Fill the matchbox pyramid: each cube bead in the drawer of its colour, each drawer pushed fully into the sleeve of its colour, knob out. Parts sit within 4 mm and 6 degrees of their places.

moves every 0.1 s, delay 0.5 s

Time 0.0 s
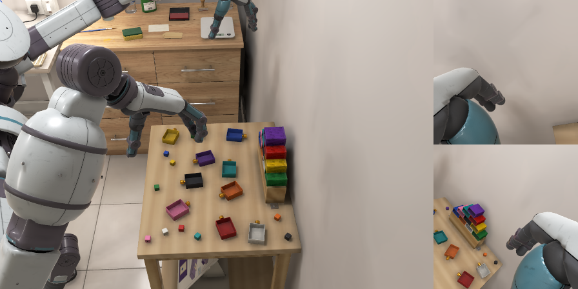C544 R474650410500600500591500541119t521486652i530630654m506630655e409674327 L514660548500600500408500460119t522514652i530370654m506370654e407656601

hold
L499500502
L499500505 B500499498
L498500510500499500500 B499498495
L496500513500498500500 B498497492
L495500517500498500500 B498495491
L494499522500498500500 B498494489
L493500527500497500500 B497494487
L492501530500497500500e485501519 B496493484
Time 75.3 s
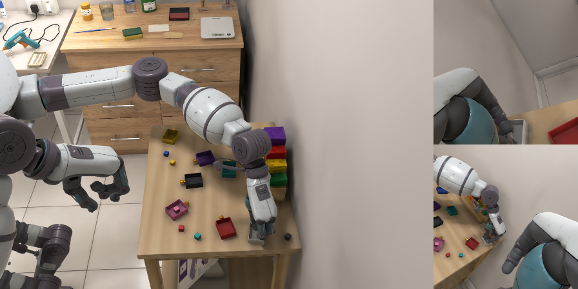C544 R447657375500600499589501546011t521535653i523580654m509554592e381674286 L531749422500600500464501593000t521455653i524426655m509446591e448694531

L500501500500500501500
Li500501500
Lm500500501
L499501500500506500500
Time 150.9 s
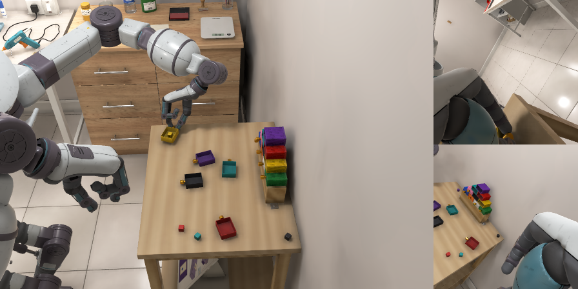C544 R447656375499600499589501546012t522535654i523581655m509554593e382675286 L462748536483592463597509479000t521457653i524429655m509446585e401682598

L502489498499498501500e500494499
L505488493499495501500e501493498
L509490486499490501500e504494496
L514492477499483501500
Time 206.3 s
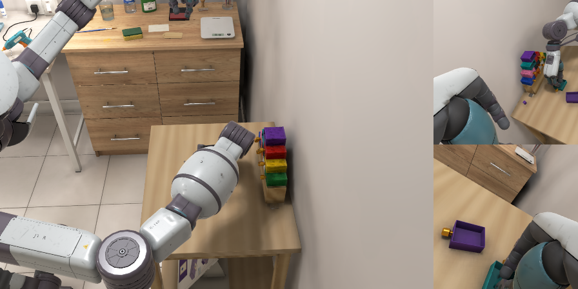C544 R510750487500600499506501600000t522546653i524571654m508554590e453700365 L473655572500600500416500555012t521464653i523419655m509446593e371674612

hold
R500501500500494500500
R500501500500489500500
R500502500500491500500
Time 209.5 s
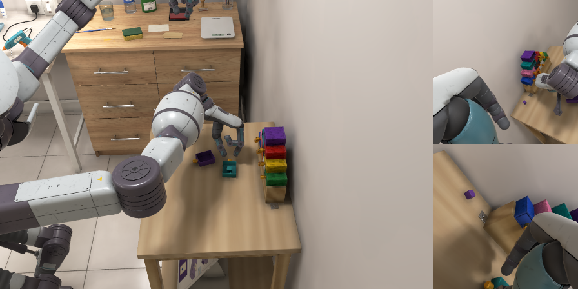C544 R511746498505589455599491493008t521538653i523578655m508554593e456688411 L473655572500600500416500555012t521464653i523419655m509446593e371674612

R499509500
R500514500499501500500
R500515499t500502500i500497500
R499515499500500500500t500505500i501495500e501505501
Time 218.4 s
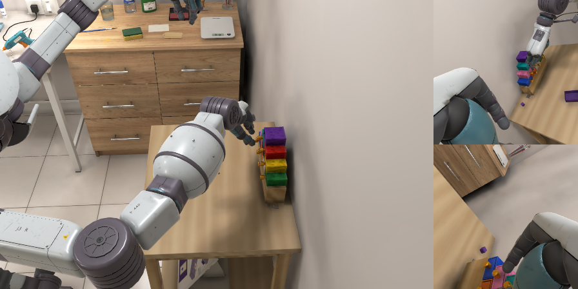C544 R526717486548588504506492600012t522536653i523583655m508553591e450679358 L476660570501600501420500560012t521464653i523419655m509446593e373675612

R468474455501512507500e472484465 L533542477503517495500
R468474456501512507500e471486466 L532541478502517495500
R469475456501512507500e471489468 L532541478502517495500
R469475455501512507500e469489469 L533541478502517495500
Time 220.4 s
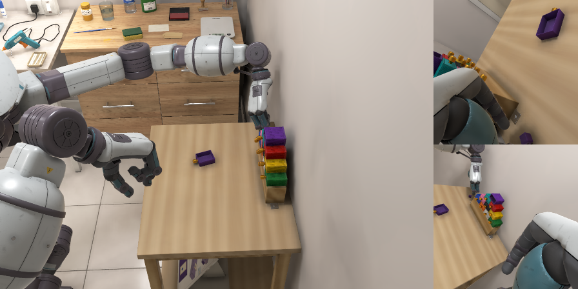C544 R460667393506600494580499560011t522536653i523580655m508554593e393672292 L544743526535593490525501597012t521464653i523419655m509446593e428703573

hold
hold
hold
L498504501
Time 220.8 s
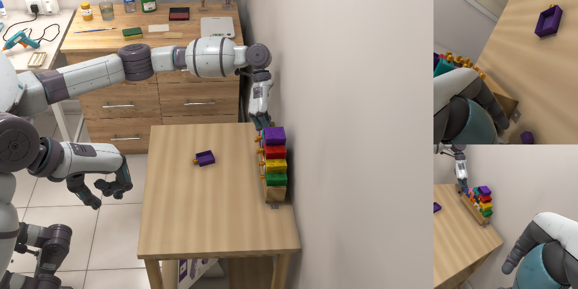C544 R447657376501600499588500547011t522536653i523580655m508554593e382674286 L545744525536593490527500596012t521464653i523419655m509446593e429704571

L497508502
L497513502500501500500
L497514501t500499500i500502500
L498514500t500495500i500505500
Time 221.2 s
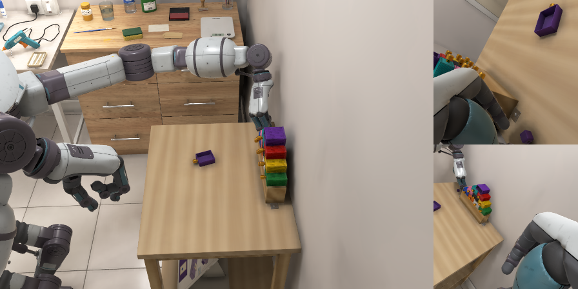C544 R447657375500600499589501546011t522536653i523580655m508554593e381674286 L546744526536593490527500596012t521464653i523419655m509446593e429704571

L499511500t500492500
Lt500496500i500505500
Lt500496500i501505500
L500500500t500499500i500501500
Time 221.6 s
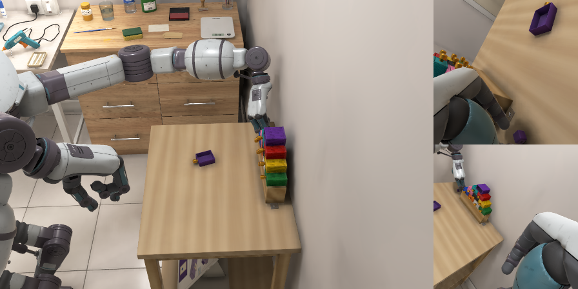C544 R447657375500600499589501546011t522536653i523580655m508554593e381674286 L545748526536593490527500596012t521464653i523419655m509446593e428706573

Lt501495499i501504499m500500498
Lt501494498i501505498m500501496
Lt501493498i501507498
Lm500500496
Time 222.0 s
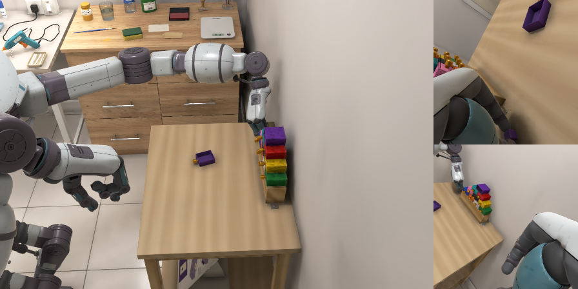C544 R447657375500600499589501546011t522536653i523580655m508554593e381674286 L544752526536593489527500596004t521459653i524424655m509446593e427708573

Lm500500496
L500499500m500500496
L500494500m500500496
L499486500
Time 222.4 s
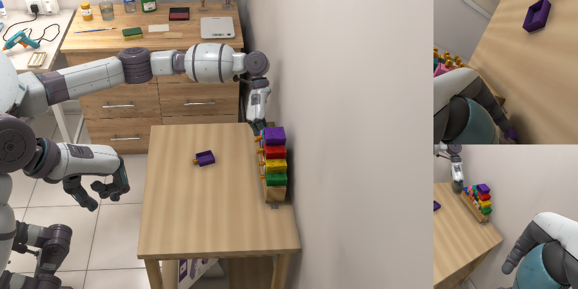C544 R447657375500600499589501546011t522536653i523580655m508554593e381674286 L544752526536593489527500596002t521458653i524425655m509446590e427708573

L494475497500501500500m500500497
L486467493500502501500e494485509
L473468488500504501500m500499498e486486518
L462475483500506500500e481493524
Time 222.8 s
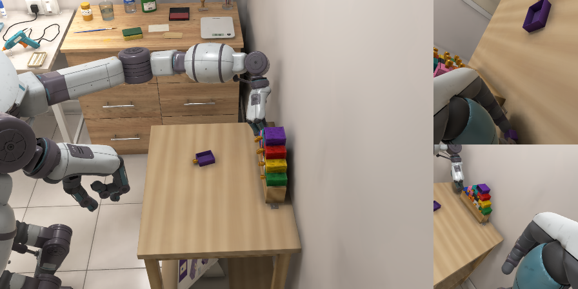C544 R447657375500600499589501546011t522536653i523580655m508554593e381674286 L544751526536593490527500596001t521458653i524426655m509446586e427708573

L454483479500507500500e478499526
L452489477499507501500e478502524
L451498476499508501500e478504522
L451506476499508501500e479507520
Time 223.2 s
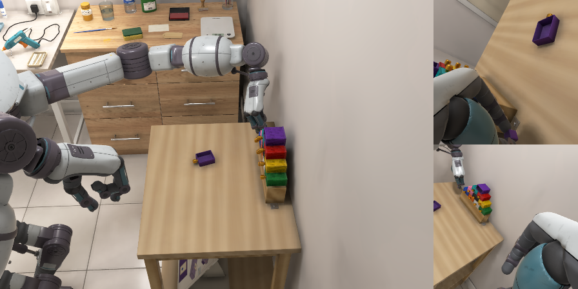C544 R447657375500600499589501546011t522536653i523580655m508554593e381674286 L540740524536593489529500596001t521458653i524426655m509446582e426704575

L451512477499508501500e480509518
R500500500 L452515478499508501500e481509516
L456518479499507501500e484509513
L462519482499506501500e487509510
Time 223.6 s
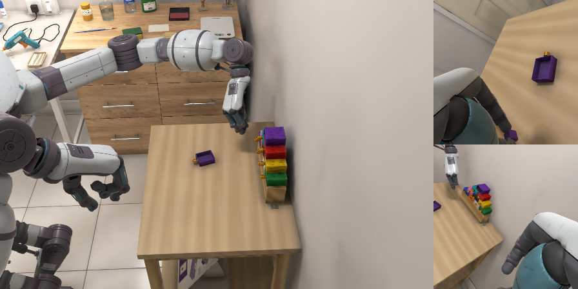C544 R447657375500600499589501546011t522536653i523580655m508554593e381674286 L521733515535593486538499592002t521458653i524426655m509445581e417702585

L473515487499505501500
L484509492
L493504496
L498502499500501501500
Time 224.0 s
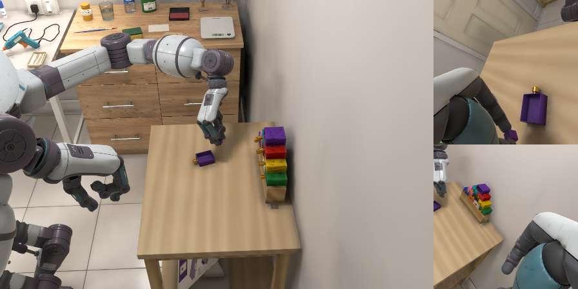C544 R447656375500600499589501546011t522536653i523580655m508554593e381674286 L501738504534593482548499588002t521458653i524426655m509445581e408705593

hold
hold
L500504500
L500507499
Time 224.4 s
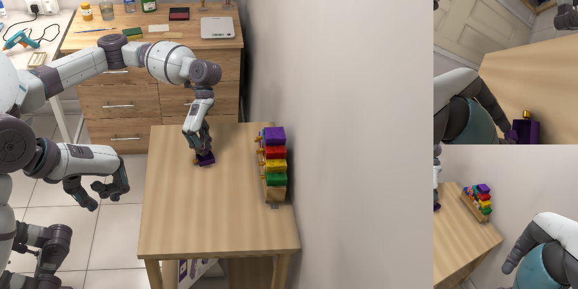C544 R447657375500600499589501546011t522536653i523580655m508554593e381674286 L491743500533592480552500585002t521458653i524426655m509445581e404708597

L500510499
L500510500t501495499i501504499
L500509500t500498500i500502500
L500507500t500501500i500499500
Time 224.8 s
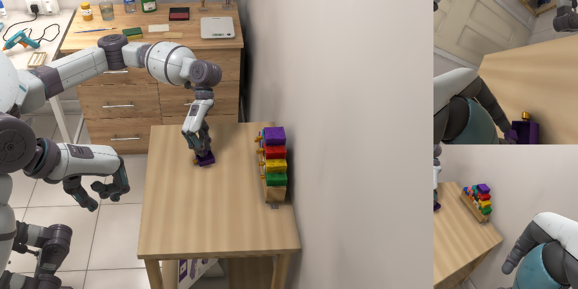C544 R447657375500600499589501546011t522536653i523580655m508554593e381674286 L490744499532593480553500585002t521458653i524426655m509445581e404708596

L500504500
Lt500501500
Lt500501500i500499500
Lt500502500i499497500
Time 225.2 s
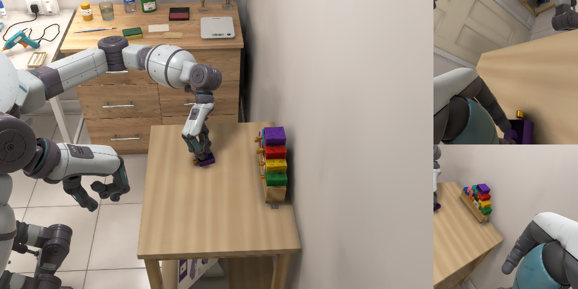C544 R447657375500600499589501546011t522536653i523580655m508554593e381674286 L490748499531593480553500585002t521458653i524425655m509445581e403710596

hold
Lm500500502
Lt500501500
Lm500500503
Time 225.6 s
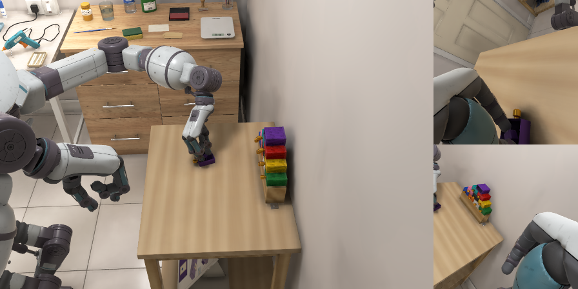C544 R447657375500600499589501546011t522536653i523580655m508554593e381674286 L490749499532593480553500585004t521459653i524424655m509445581e403711596

Lt500502500
hold
Lt501502500
Li500500499m500501501
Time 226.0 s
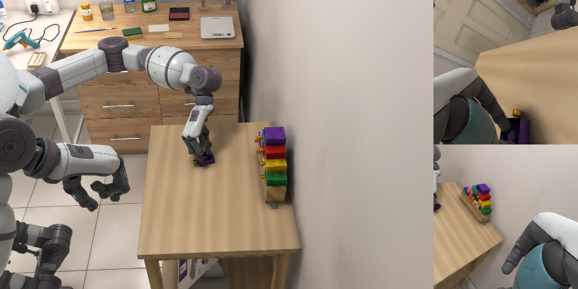C544 R447657375500600499589501546011t522536653i523580655m508554593e381674286 L490749499532593480553500585007t521461653i523422655m509445582e403711596

Li500501500m500501504
L500501500500499500500t500497500i500504500m499500508
L500502500500498500500t500496500
L500502499500498500500t500496500i501505500
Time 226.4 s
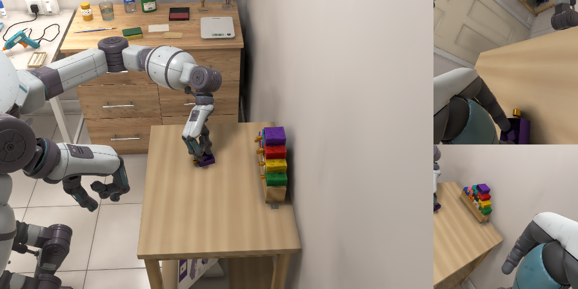C544 R447657375500600499589501546011t522536653i523580655m508554593e381674286 L490749499532593480553500585007t521461653i523422655m509445584e403711596

L500501499500497500500t500496500
Lt500499500i500501500
Lm500500498
L500500501500506500500t500499499i500502499
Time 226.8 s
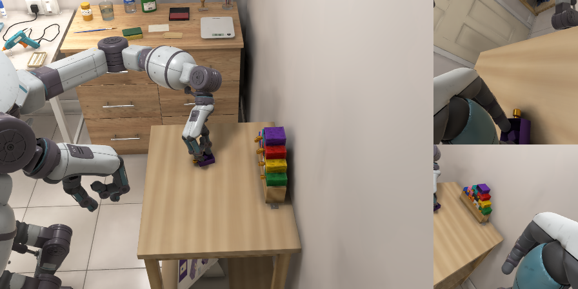C544 R447657375500600499589501546011t522536653i523580655m508554593e381674286 L490749499532593480553500585007t521462653i523423655m509446589e403711597

L501500501500516500500m501501498e511500491
L502501501500527500500m501501498
L503500502500536500500t500499500i500501500e530500474
L503500501500536501500m500500499
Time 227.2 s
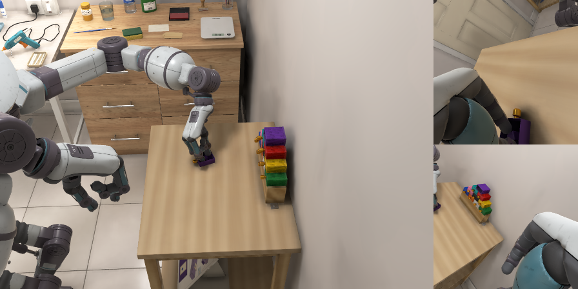C544 R447657375500600499589501546011t522536653i523580655m508554593e381674286 L490750499532593481550500587001t521458653i524427655m508445592e403711597

L503500500501531501500
L502500500501521500500
hold
hold
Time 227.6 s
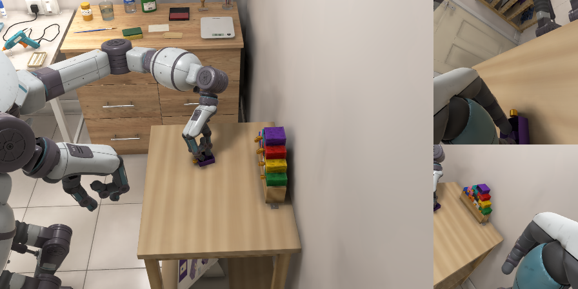C544 R447656375500600499589501546011t522536653i523580655m508554593e381674286 L490749499526592472572500569000t522457652i524428654m509446590e407711593

hold
L500499500
L500493500e501493500
L500487500500499500500t500501500i500499500
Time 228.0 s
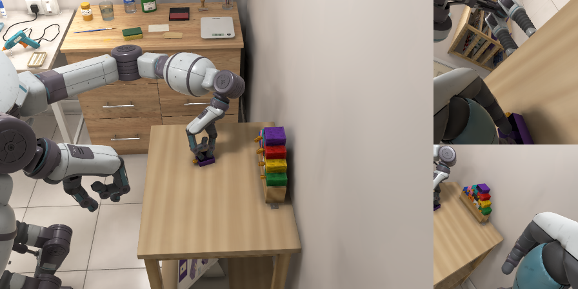C544 R447657375500600499589501546011t522536653i523580655m508554593e381674286 L491749499514592464593500537000t521457653i524428655m509446589e418712583

L498482500500495500500t500503500i500496500m500500501
L496483499499489501500t500505500i499494500m500500502
L495489498498480501500i499495500m500500503
L493498497498473501500e473501526
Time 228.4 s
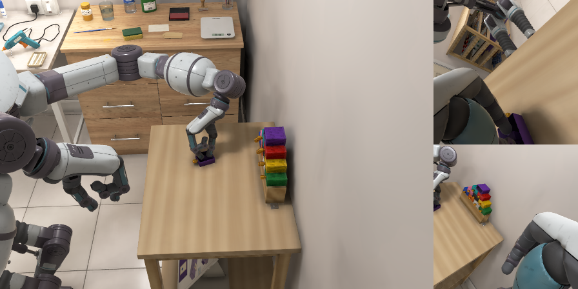C544 R447657375500600499589501546011t522536653i523580655m508554593e381674286 L491749499514593465593500537000t521457653i524428655m509446589e418712583

L491501497497468500500e466500531
L490501497497465500500i500499500m500500501e462499532
L490502496496464499500t500500501e461499530
L490503496496464499500e462497527
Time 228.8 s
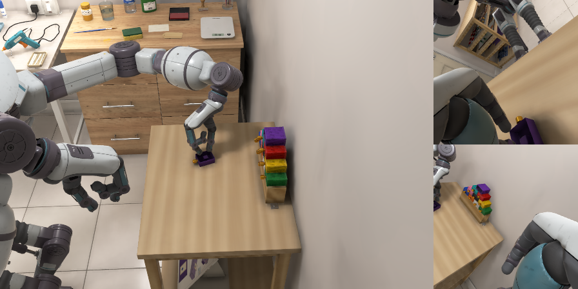C544 R447657375500600499589501546011t522536653i523580655m508554593e381674286 L490743499516593466590501544003t521459653i524425654m509446590e417709585

L490503496496464499500e463494525
L491503495497465498500
L491502495497467498500
L492502495497469497500
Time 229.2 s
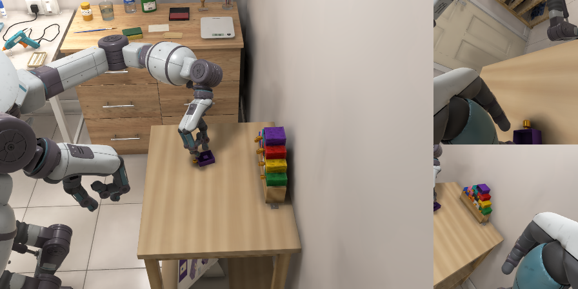C544 R447657375500600499589501546011t522536653i523580655m508554593e381674286 L487742498531592476556503583007t521462653i524422654m509446593e404708596

L492503495497471497500
L493503495498473497500
L495502496499478498500e499498501
L497501497499485498500
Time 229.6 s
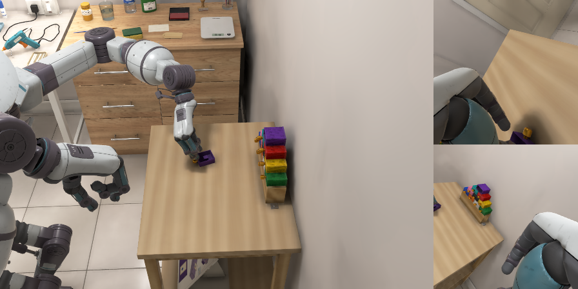C544 R447657375500600499589501546011t522536653i523580655m508554593e381674286 L484744496541591492508505600007t521462654i524422654m509446593e390706605

L499500498499492499500
hold
hold
hold
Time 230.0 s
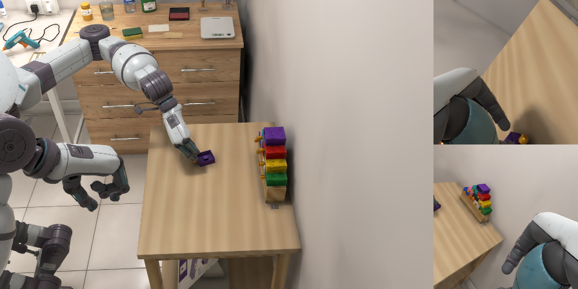C544 R447657375500600499589501546011t522536653i523580655m508554593e381674286 L481745495544590505471509595007t521462654i524422654m509446593e385705608

L500504500
L500509500
L500514501500500499500
L500516501t500497500
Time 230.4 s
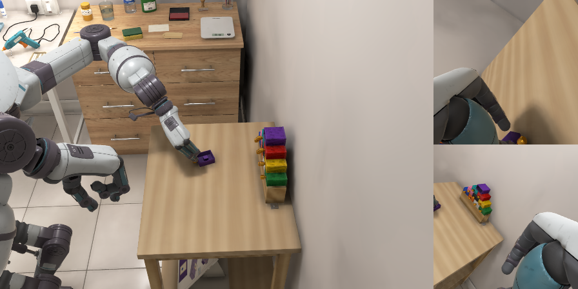C544 R447657375500600499589501546011t522536653i523580655m508554593e381674286 L480745495544589511458510590007t521462654i524422654m509446593e385704608

L500514500t500495500i500503501
L501510500
L500506500i500505500
L500503500t501496499i501504499
Lt501499500
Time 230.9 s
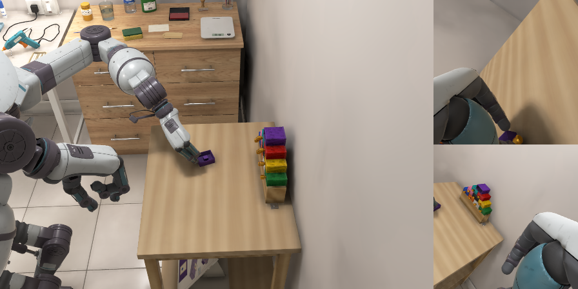C544 R447657375500600499589501546011t522536653i523580655m508554593e381674286 L480748495544589511458510590007t521462654i524422654m509446593e385706608

Lt502497499i501503499
L501498500500501501500t502492498i501508498m500500498
L501493500t503487496i502513496m500501496
L501488500500500501500t502488496
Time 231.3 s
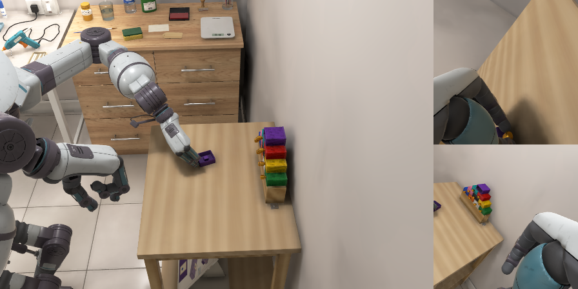C544 R447656375500600499589501546011t522536653i523580655m508554593e381674286 L481752495545589511458510590001t520457653i524425655m509446593e384708608

L500487500t501492498i501507498m500500496
L500490500t501494498i501506498m500500496
Lm500500496
Lm500500496
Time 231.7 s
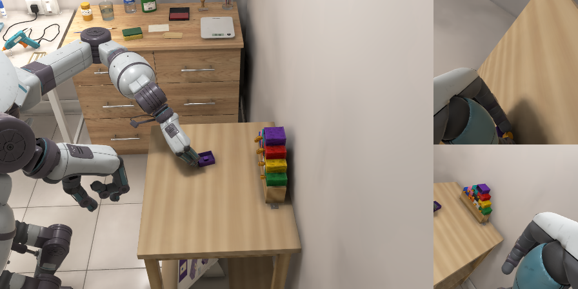C544 R447657375500600499589501546011t522536653i523580655m508554593e381674286 L481752495544589511458510590000t521456653i524427655m509446592e385708608

Lm500500496
hold
L499496500499500496500m500499497
L500491499499501493500e493497504
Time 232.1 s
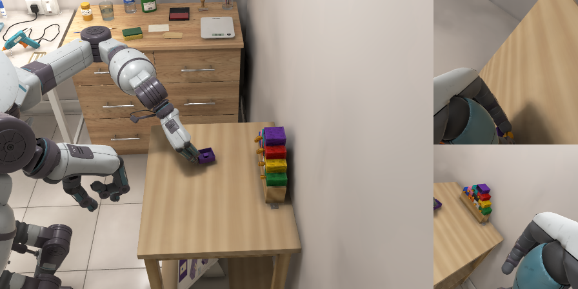C544 R447657375500600499589501546011t522536653i523580655m508554593e381674286 L481747495544589511458510590000t521456653i524427655m509446587e385706608

L506482496499504493500e499494501
L515474492499507494500e508492496
L525467488499510497500e519489490
L530462485500512499500
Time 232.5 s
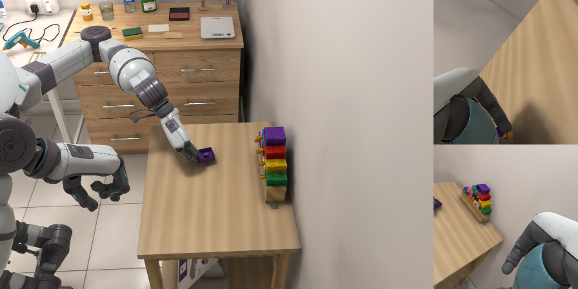C544 R447657375500600499589501546011t522536653i523580655m508554593e381674286 L481747495544589511458510590000t521456653i525427655m509446582e385706608

L532460484500513500500m500499499
L533460484500514501500t502492498i501508498
L534459484500514502500t502490497i501510497m500499499
L534460484501513502500t501489497i501511497e538487472
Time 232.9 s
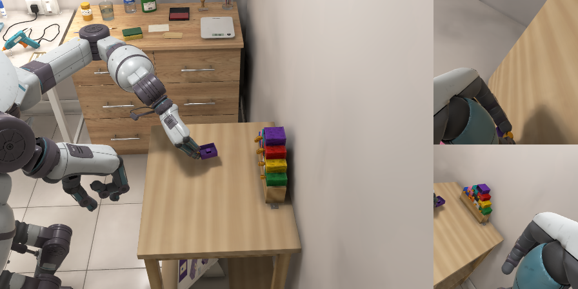C544 R447656375500600499589501546011t522536653i523580655m508554593e381674286 L484740493552585507464515592000t521456653i525427655m509445580e385704608

Re498499500 L536469487502509503500t502487496i502512496m500500499e535486471
L536479491502506503500t502486496i502513496e531489472
L528489496
L518498500
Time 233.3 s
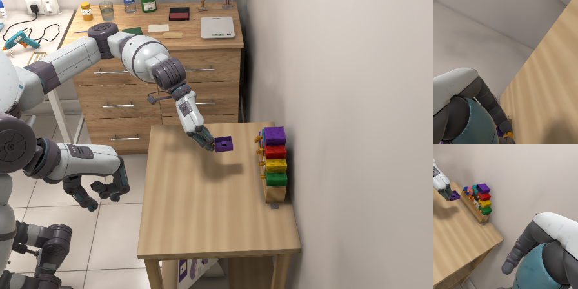C544 R447657375500600499589501546011t522536653i523580655m508554593e381674286 L495726487553585498480515597000t521456653i525427655m509445580e398699601

L509500502i502514495
Lt501491498i501510497
Lt501495498i501506498
L499500499501500500500t501494498
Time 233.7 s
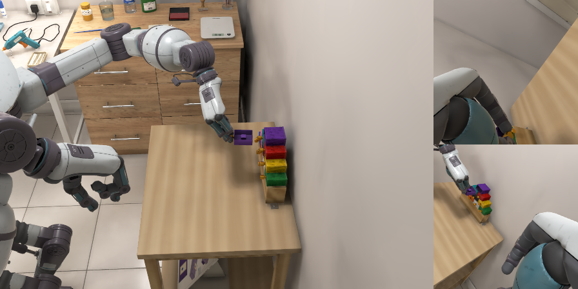C544 R447656375500600499589501546011t522536653i523580655m508554593e380673286 L512710481548587491496513599000t521455653i524427655m509444579e413694589

Lm500500501
hold
hold
L502501500499501499500
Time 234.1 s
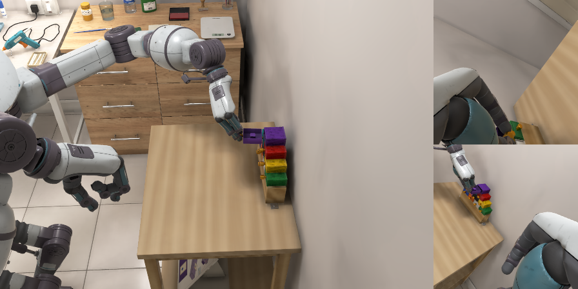C544 R447657375500600499589501546011t522536653i523580655m508554593e380673286 L517709481548587491497512599000t521455653i524427655m509444579e416694587

L505501499
L506501499
L506500500
L504500503
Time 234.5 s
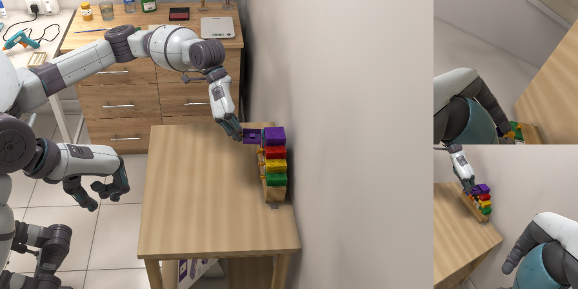C544 R447657375500600499589501546011t522536653i523580655m508554593e380673286 L517709481548588492497511599000t520456653i524427655m509444579e416694586

L503500504
L502500500500496499500
L503500495500492499500
L502500495
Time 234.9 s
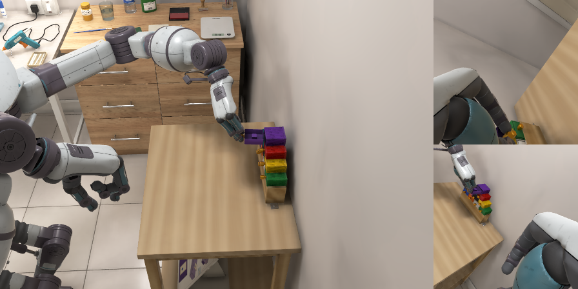C544 R447657375500600499589501546011t522536653i523580655m508554593e380673286 L519710481548587490498512599000t520456653i524427655m509444579e417694586

L501500497500498500500
L500501500
hold
hold
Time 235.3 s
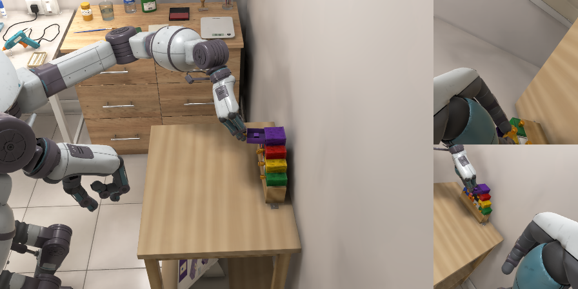C544 R447657375500600499589501546011t522536653i523580655m508554593e380673286 L520710482548587491497512599000t520456653i524427655m509444579e417695586

hold
L504500499499498500500
L509500498498496500500
L515501499499497500500e506497494
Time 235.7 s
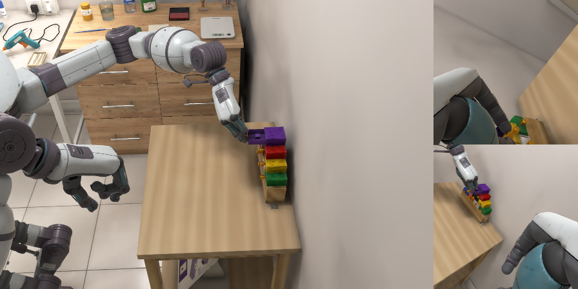C544 R447657375500600499589501546011t522536653i523580655m508554593e380673286 L521710480549587494491512599000t520456653i524427655m509444579e417694585

L518501500e508497492
L519500500e509499490
L518499500e509500490
L514499500
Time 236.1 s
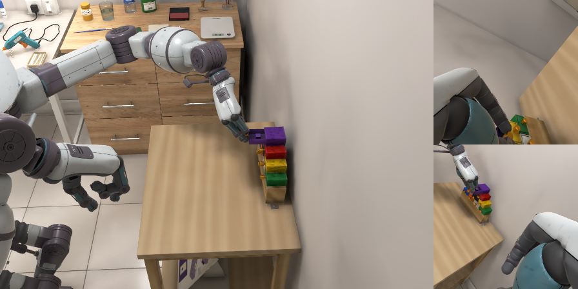C544 R447657375500600499589501546011t522536653i523580655m508554593e380673286 L521710480549587494490513599000t520456653i524427655m509444579e417694585

L511501500t501495499i501504499
L508499500t500498500i500502500
L505500500t500501500i500499500
hold
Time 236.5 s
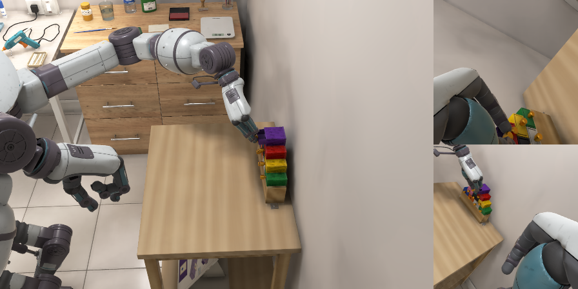C544 R447656375500600499589501546011t522536653i523580655m508554593e381673286 L529710480549587494487514598000t520456653i524427655m509444579e421693582

Lt500501500
Lt500501500i500499500
Lt499504500i499497500
Lt500507500i499494500m500501503
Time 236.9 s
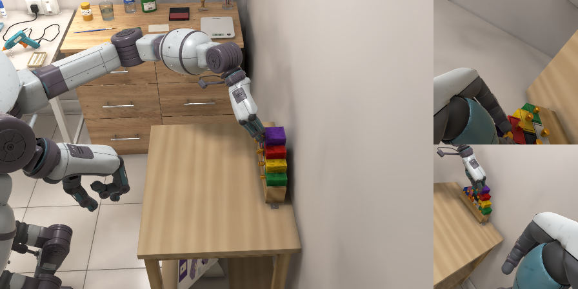C544 R447657375500600499589501546011t522536653i523580655m508554593e381674286 L533710480549587494487514598001t520457653i524426655m509444579e423693579

Lt500508500i499493500m500502505
Li499493500m500503506
Lt501501500i499494500m500500508
hold
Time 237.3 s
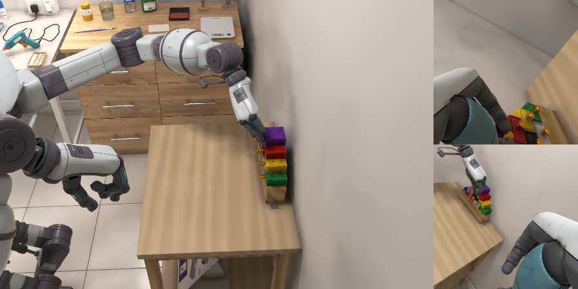C544 R447657375500600499589501546011t522536653i523580655m508554593e381674286 L534710480549587494487514598003t521458653i524425655m509444579e423693579

Lt500499500m499498504
Li499498500m499500503
L500500500t500504500i498494500
L494499500t500507500i497490500m500500502
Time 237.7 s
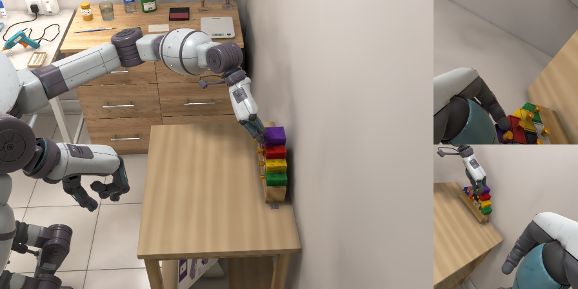C544 R447657375500600499589501546011t522536653i523580655m508554593e381674286 L534710480549587494487514598012t521466653i523419654m509447585e423693579

L486498500t500510500i497486500
L474492504t500509500i498490500
L463486509i499498500e478492523
L456480515i500502500e472489528
L454477519e470489528
